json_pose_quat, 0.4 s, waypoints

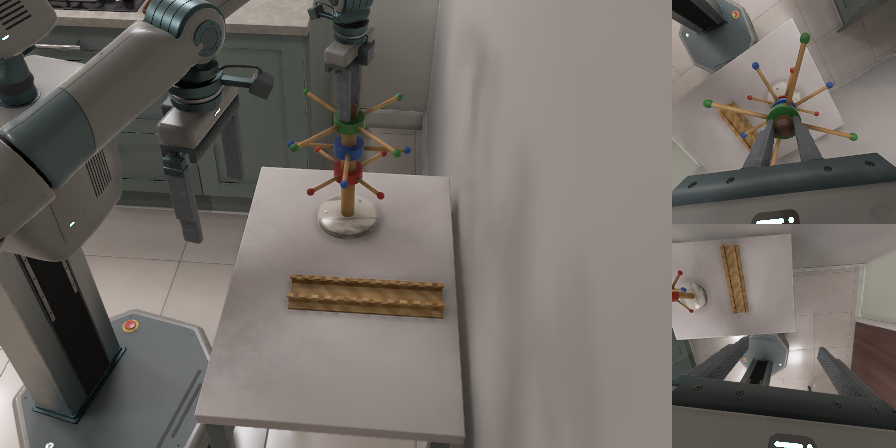R 498 -155 483, 0 0 -100, 0 -100 0, 128. L 545 357 316, 0 0 -100, 18 98 0, 34. Base. Camera 861 -749 1082, -22 69 -69, 95 30 0
{"right": {"position": [0.498, -0.155, 0.483], "rotation": [0.001, 1.000, 0.000, -0.001], "gripper": 0.128}, "left": {"position": [0.545, 0.357, 0.316], "rotation": [0.001, -0.092, -0.996, -0.001], "gripper": 0.034}, "base": [0.000, 0.000, 0.000]}

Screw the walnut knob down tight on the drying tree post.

{"right": {"rotation": [0.000, 1.000, 0.000, -0.001]}, "left": {"position": [0.546, 0.357, 0.315], "rotation": [0.000, -0.084, -0.996, 0.000], "gripper": 0.061}}
